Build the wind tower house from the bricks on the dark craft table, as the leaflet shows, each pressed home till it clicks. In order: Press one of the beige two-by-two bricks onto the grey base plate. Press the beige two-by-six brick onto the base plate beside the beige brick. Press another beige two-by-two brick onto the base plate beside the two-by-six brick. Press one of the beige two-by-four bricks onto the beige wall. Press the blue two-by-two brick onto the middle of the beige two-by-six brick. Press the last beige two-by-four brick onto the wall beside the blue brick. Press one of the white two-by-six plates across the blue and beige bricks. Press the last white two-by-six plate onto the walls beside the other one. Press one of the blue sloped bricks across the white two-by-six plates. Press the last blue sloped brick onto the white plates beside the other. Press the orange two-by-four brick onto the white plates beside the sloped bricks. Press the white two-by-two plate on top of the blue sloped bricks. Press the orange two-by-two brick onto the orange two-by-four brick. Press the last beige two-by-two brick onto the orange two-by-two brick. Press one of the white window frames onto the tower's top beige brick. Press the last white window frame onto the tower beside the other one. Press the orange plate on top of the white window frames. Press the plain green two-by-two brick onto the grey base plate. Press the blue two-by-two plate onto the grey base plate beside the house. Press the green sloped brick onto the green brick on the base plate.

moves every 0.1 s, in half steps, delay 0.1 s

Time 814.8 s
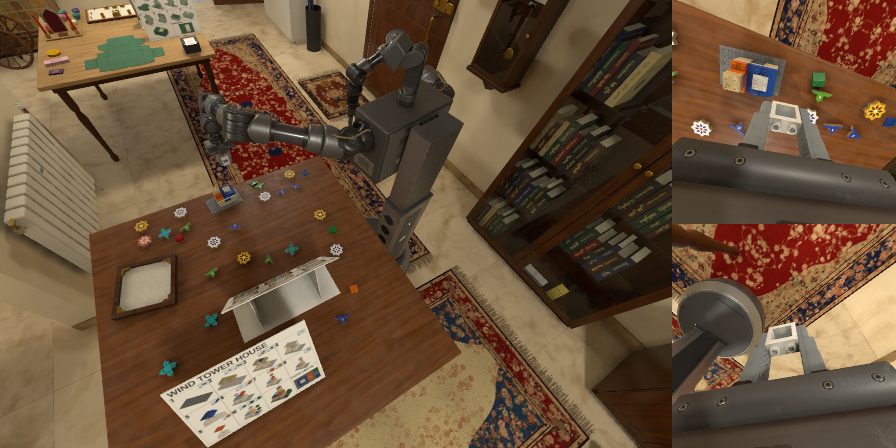C556 R535763606500600500493500600031e585662624 L384738486500600500581500558031e428653448

R560480601500456500500 L446574431e490562490
R558478597500454500500e576484518 L450570431e492558498
R558476597502454500500e572492516 L459558443500498502500
R560478599502454500500e574504516 L471540463
R560482601500456498500e558498509 L486518486
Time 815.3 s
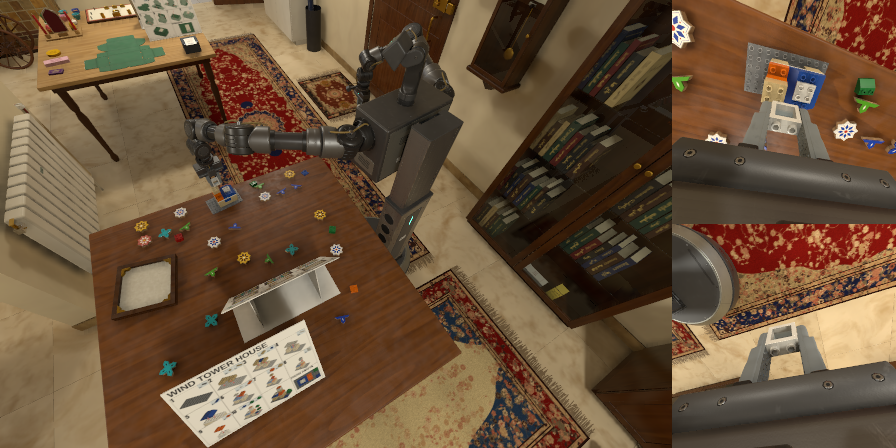C556 R549758629500600500459500591031e603657629 L373754471501600500581499559031e426669447

R558488595500460498500e548504507
R544490577500468500500e536502505
R531494551500478500500e524498503
R513496524
hold
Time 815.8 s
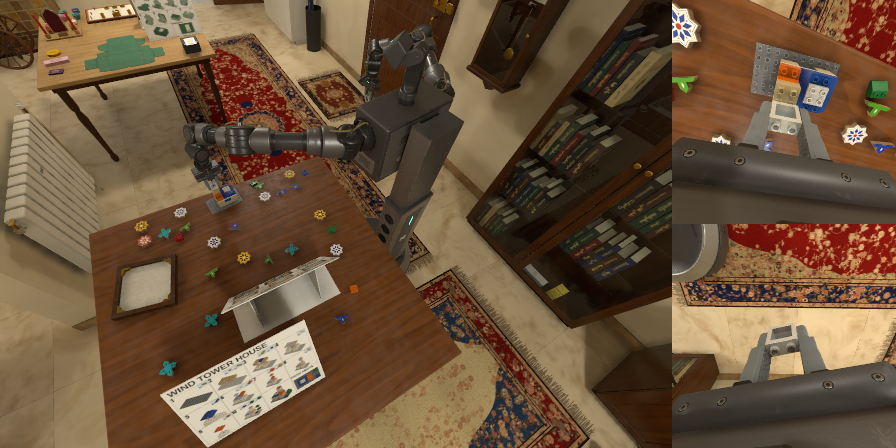C556 R563753651500600500431500572031e614659631 L370757468500600500580500560031e426670448

R498502504500498500500
hold
hold
hold
hold
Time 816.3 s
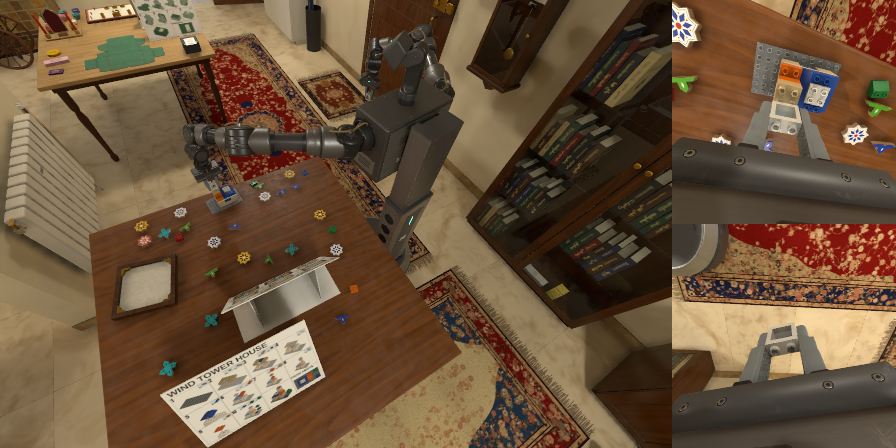C556 R563752652500600500429500571031e615659631 L370757467500600500580500560031e426670448

hold
R498504502 L498504504
hold
hold
hold
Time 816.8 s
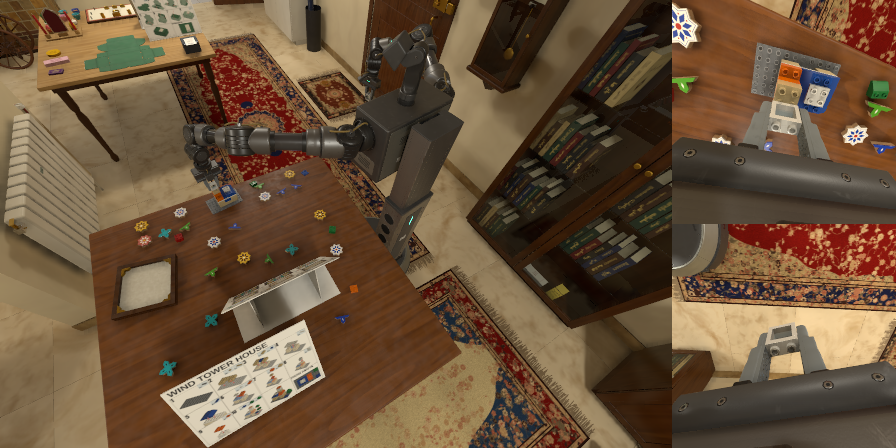C556 R563752652500600500429500571031e614659631 L370757467500600500580500560031e425670448

hold
L500508504
L500514506500502500500
hold
hold
R500504502
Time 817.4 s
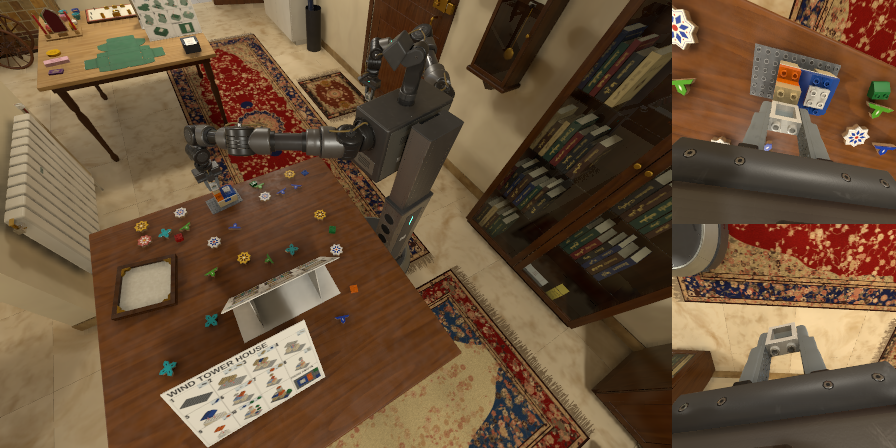C556 R563752652500600500429500571031e614659631 L370759468500600500581500559031e425671449

L500502502
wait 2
L498504502
hold
L500506502
hold
